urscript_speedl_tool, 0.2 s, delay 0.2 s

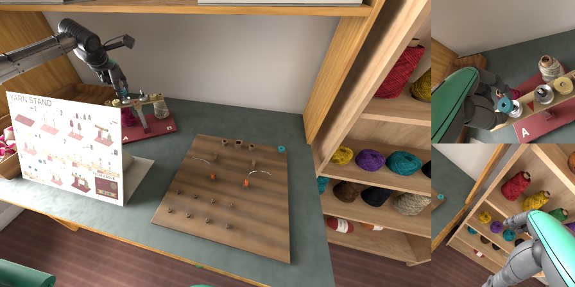R 428 73 139, -1 100 0, 21 0 98, 96, tips 15 -12 123, 21 106 124, 4 106 125, -13 107 122, -28 104 102. L -344 289 579, 1 100 1, 33 0 -94, 3, tips 2 -36 124, 27 -63 126, 7 -45 70, -10 -42 63, -22 -41 56. Base. Head 12 39. Camera 508, -1 70 72, 100 2 0

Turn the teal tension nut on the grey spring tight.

speedl(in_tool([0.000, 0.000, 0.000, 0.00, 0.00, 0.00]), a=5) # right
rq_move(0) # right
set_thumb([0.000, 0.000, 0.000]) # right
set_index([0.000, 0.000, 0.000]) # right
set_middle([0.000, 0.000, 0.000]) # right
set_ring([0.000, 0.000, 0.000]) # right
set_little([0.000, 0.000, 0.000]) # right
speedl(in_tool([0.000, 0.000, 0.000, 0.00, 0.00, 0.00]), a=5) # left
rq_move(236) # left
set_thumb([-0.009, 0.018, 0.003]) # left
set_index([0.007, -0.016, -0.001]) # left
set_middle([0.000, 0.000, 0.000]) # left
set_ring([0.000, 0.000, 0.000]) # left
set_little([0.000, 0.000, 0.000]) # left
set_base([0.000, 0.000, 0.00])
set_head([0.00, 0.00])
